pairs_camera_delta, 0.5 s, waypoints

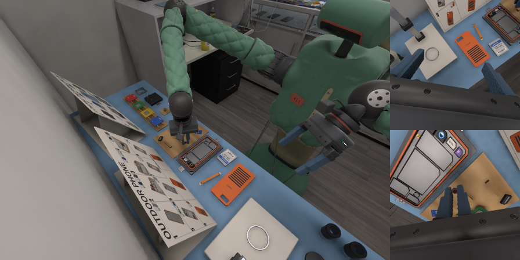R -42 48 764, 3 66 75, -99 14 -8, 10. L 266 68 479, -62 64 45, 7 -53 85, 110. Base. Camera 1483, -4 -66 -75

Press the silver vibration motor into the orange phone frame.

R: position x=+50 y=-16 z=+5 rotation rx=-0.3 ry=-10.4 rz=-12.5 grip=-2 | L: position x=+0 y=+0 z=+0 rotation rx=+0.2 ry=+0.0 rz=-0.1
